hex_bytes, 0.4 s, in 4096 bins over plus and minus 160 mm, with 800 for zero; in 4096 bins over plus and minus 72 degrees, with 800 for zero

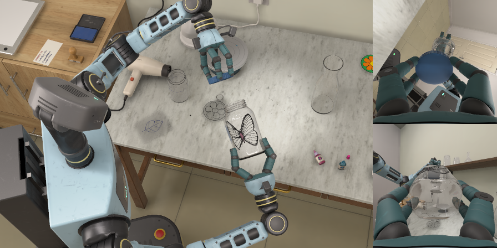R 65 1253 676, -27 -45 85, 96 -3 29, 72, tips 19 -43 131, 19 46 131, -19 46 131, -19 -43 131. L -5 1165 873, 26 54 -80, 37 -82 -43, 54, tips 19 34 130, 19 -36 131, -19 -38 131, -19 36 131. Camera 1501, -8 85 52, 100 9 0

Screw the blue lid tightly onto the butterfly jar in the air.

8008008008008008007C580080080080080080080080080080080080080384384D7D77EC7AFA6B800800800800800800800800800800800800
